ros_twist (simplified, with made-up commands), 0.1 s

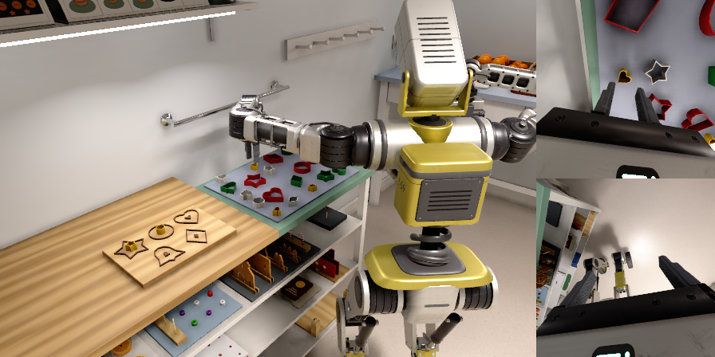R 336 -224 201, 0 0 -100, 0 -100 0, 110. L 523 440 64, 0 -1 -100, -80 -60 1, 36. Base. Camera -902 410 722, 88 -2 -47, -3 -100 -3

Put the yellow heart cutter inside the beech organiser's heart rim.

right_twist: {linear: {x: 0.000, y: 0.000, z: 0.000}, angular: {x: 0.00, y: 0.00, z: 0.00}}
right_gripper: {position: 0.110}
left_twist: {linear: {x: 0.017, y: -0.014, z: -0.034}, angular: {x: 0.00, y: 0.01, z: 0.04}}
left_gripper: {position: 0.036}
cmd_vel: {linear: {x: 0.000, y: 0.000}, angular: {z: 0.00}}
